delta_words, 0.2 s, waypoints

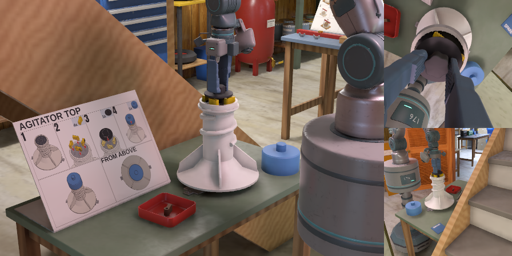R 85 486 1723, 0 100 0, 53 0 85, 36. Base. Camera 778, 0 34 94, 100 0 0

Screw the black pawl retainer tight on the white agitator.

R right 0 tipaway 0 close 36 B500500500
